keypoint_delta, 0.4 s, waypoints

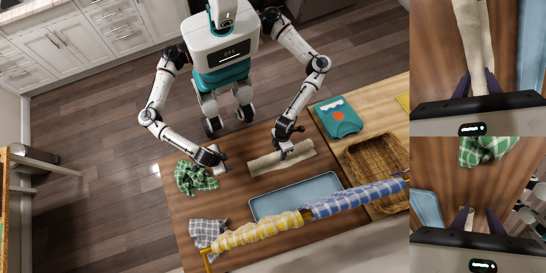R -34 1055 243, 32 94 11, -31 0 95, 50. L 237 1148 300, 8 96 -26, 31 -27 -91, 40. Base. Camera 1976, -13 93 34, 99 14 0

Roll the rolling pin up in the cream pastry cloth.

R500500500500500500500500500 L500502501505494482493505518 B500500500
